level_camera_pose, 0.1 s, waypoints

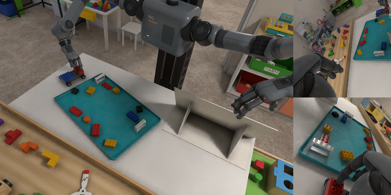R -351 775 957, 4 100 2, 56 -1 -83, 20, tips 15 22 123, 26 71 125, 6 45 63, -14 43 57. L 371 446 405, 0 100 0, 100 0 4, 96, tips 17 13 122, 29 -106 123, 6 -107 125, -18 -107 121. Base. Camera 1607, 6 72 69, 100 -8 0
R412694489504600502556499417020t500500500i500500500m500500500r500500500 L593611351500600500600500504096t500500500i500500500m500500500r500500500 B500500500

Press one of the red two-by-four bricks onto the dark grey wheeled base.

R412693489504600502556499417005t504516496i499484496m500500501 L593611351501600501600499504096 B500500499
